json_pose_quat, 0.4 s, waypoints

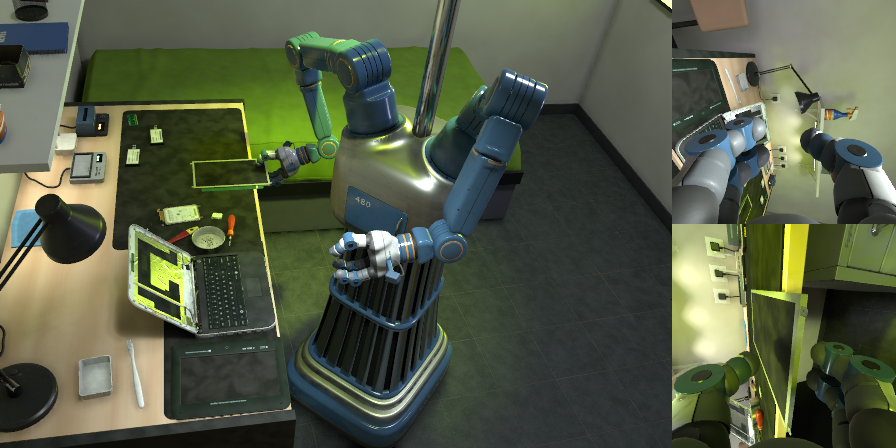R 39 -479 11, 66 -65 -38, -27 26 -93, 46, tips 0 -35 116, 15 34 117, -15 34 117. L 537 114 370, 66 -73 -20, 12 -16 98, 30, tips 0 27 116, 15 -26 117, -16 -25 117. Camera 1386 570 1324, -65 -37 -67, -56 82 9
{"right": {"position": [0.039, -0.479, 0.011], "rotation": [0.212, -0.320, 0.766, -0.516], "gripper": 0.046, "thumb": [0.000, -0.035, 0.116], "index": [0.015, 0.034, 0.117], "middle": [-0.015, 0.034, 0.117]}, "left": {"position": [0.537, 0.114, 0.370], "rotation": [0.587, 0.726, 0.271, 0.234], "gripper": 0.030, "thumb": [0.000, 0.027, 0.116], "index": [0.015, -0.026, 0.117], "middle": [-0.016, -0.025, 0.117]}}

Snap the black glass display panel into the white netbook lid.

{"right": {"position": [0.039, -0.478, 0.012], "rotation": [0.212, -0.320, 0.766, -0.515], "gripper": 0.035, "thumb": [0.000, -0.030, 0.116], "index": [0.015, 0.029, 0.117], "middle": [-0.015, 0.029, 0.117]}, "left": {"position": [0.537, 0.115, 0.370]}}
